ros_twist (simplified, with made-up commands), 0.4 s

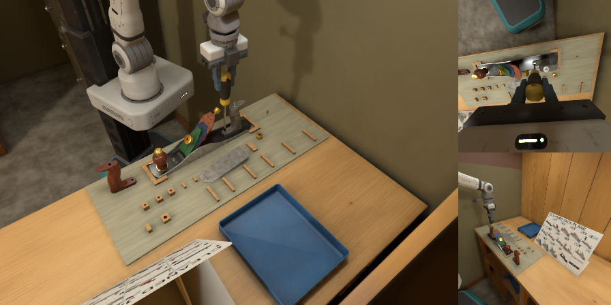R 497 -52 1025, 0 0 -100, 37 93 0, 31. Camera 893 -594 1510, -38 54 -75, 81 58 1

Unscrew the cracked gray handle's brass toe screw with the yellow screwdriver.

twist: {linear: {x: -0.001, y: -0.003, z: -0.002}, angular: {x: 0.00, y: 0.00, z: 1.09}}
gripper: {position: 0.021}
